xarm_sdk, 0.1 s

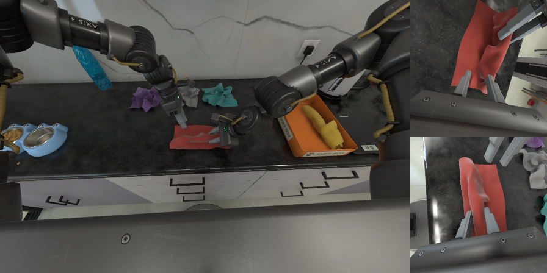R 427 -49 55, 28 52 -80, 94 0 33, 26. L 489 65 84, -24 -27 -93, -97 0 26, 35. Base. Head -3 56. Camera 121 -4 518, 56 -3 -83, -5 -100 0
right.set_servo_cartesian([427.1, -49.2, 54.9, 157.9, -29.8, 101.1])
right.set_gripper_position(201)
left.set_servo_cartesian([489.1, 64.5, 83.9, 164.6, -15.3, -85.6])
left.set_gripper_position(273)
base.move(0.0, 0.0, 0.0)
head.move(-3.1, 56.1)

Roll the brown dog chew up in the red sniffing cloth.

right.set_servo_cartesian([423.2, -49.8, 48.5, 156.2, -30.4, 102.2])
right.set_gripper_position(174)
left.set_servo_cartesian([495.2, 59.4, 73.5, 169.9, -11.6, -88.0])
left.set_gripper_position(258)
